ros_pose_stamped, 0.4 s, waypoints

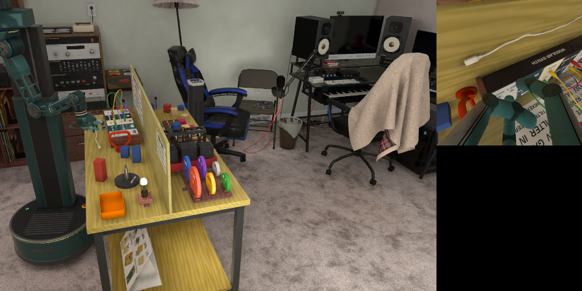R 131 399 919, -51 41 -76, -72 28 63, 32, tips 0 30 107, 19 11 152, -19 11 152. Base. Camera 2096 829 1792, -89 12 -45, 12 99 3
pose: {position: {x: 0.1306, y: 0.3989, z: 0.9186}, orientation: {x: 0.501, y: -0.793, z: -0.329, w: 0.111}}
gripper: {position: 0.0321}
thumb: {thumb_x: 0.0000, thumb_y: 0.0296, thumb_z: 0.1067}
index: {index_x: 0.0188, index_y: 0.0108, index_z: 0.1521}
middle: {middle_x: -0.0189, middle_y: 0.0109, middle_z: 0.1524}
base: {forward: 0.0000, left: 0.0000, turn_left: 0.000}

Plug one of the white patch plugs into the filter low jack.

pose: {position: {x: 0.1333, y: 0.3912, z: 0.8924}, orientation: {x: 0.625, y: -0.759, z: -0.182, w: -0.009}}
gripper: {position: 0.0325}
thumb: {thumb_x: 0.0000, thumb_y: 0.0291, thumb_z: 0.1065}
index: {index_x: 0.0184, index_y: 0.0112, index_z: 0.1522}
middle: {middle_x: -0.0188, middle_y: 0.0108, middle_z: 0.1524}
